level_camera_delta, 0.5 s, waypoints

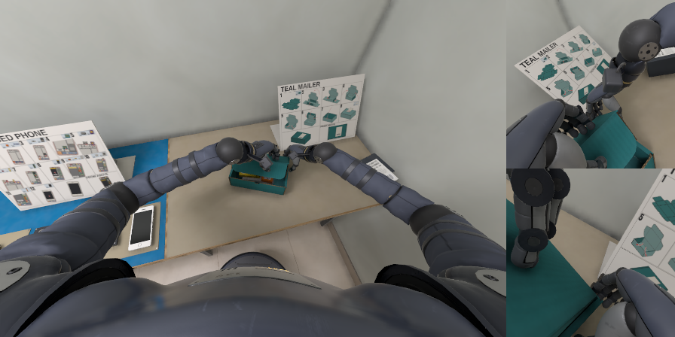R 159 632 434, -20 98 -5, -23 0 97, 52, tips 15 13 124, 21 80 125, 4 80 125, -12 81 122, -27 82 109. L 66 524 357, 31 95 -3, -55 15 -82, 42, tips 17 -24 124, 21 -80 126, 4 -82 125, -12 -85 122, -27 -86 109. Base. Head 1 57. Camera 1508, 0 84 54, 100 0 0

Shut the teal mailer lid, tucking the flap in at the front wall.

R500500500500500500499t500500500i500500500r500500500 L499521497541500492504t500504500i500501500m500500500r500498500l500498500 B500500500 E499500
